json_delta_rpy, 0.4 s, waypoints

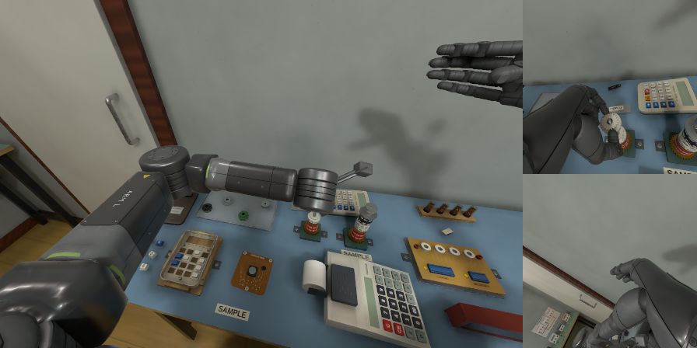R 462 -114 505, -19 98 -3, 98 19 -1, 96, tips 15 -12 123, 21 106 124, 4 106 125, -13 107 122, -28 104 102. L 495 23 141, 20 -30 -93, -83 -56 1, 17, tips 18 -25 107, 17 -69 108, 7 -45 63, -10 -43 56, -22 -42 51. Camera 103 30 568, 70 28 -65, 36 -93 -2

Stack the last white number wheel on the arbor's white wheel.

{"right": {"position": {"x": -0.1, "y": 0.1, "z": 0.0}, "rotation": {"roll": 0.0, "pitch": -0.1, "yaw": -0.1}}, "left": {"position": {"x": 0.3, "y": 0.1, "z": -17.9}, "rotation": {"roll": 0.0, "pitch": -0.1, "yaw": -0.5}, "grip": 0.02, "thumb": {"thumb_x": 0.4, "thumb_y": -13.7, "thumb_z": -5.6}, "index": {"index_x": 2.3, "index_y": 13.9, "index_z": -6.0}, "middle": {"middle_x": 0.0, "middle_y": 0.8, "middle_z": 0.7}, "ring": {"ring_x": -0.1, "ring_y": -0.3, "ring_z": -0.1}, "little": {"little_x": 0.4, "little_y": 0.0, "little_z": -0.1}}}
